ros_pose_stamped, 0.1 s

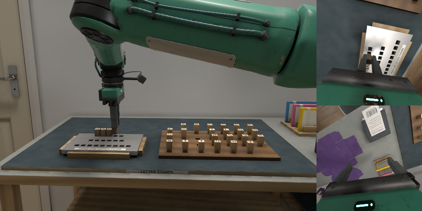R 574 64 246, 0 0 -100, 0 100 0, 110. L 384 801 78, 1 -1 -100, -97 -25 -1, 16. Base. Camera -357 418 320, 93 30 -22, 30 -95 -1
right_pose: {position: {x: 0.5742, y: 0.0643, z: 0.2461}, orientation: {x: 0.000, y: -1.000, z: 0.001, w: 0.001}}
right_gripper: {position: 0.1100}
left_pose: {position: {x: 0.3843, y: 0.8011, z: 0.0783}, orientation: {x: 0.789, y: -0.614, z: 0.007, w: 0.001}}
left_gripper: {position: 0.0159}
base: {forward: 0.0000, left: 0.0000, turn_left: 0.000}

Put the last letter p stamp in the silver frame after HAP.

right_pose: {position: {x: 0.5742, y: 0.0642, z: 0.2461}, orientation: {x: 0.000, y: -1.000, z: 0.002, w: 0.001}}
left_pose: {position: {x: 0.3841, y: 0.8011, z: 0.0764}, orientation: {x: 0.789, y: -0.614, z: 0.008, w: 0.001}}
left_gripper: {position: 0.0000}
base: {forward: 0.0000, left: -0.0001, turn_left: 0.000}
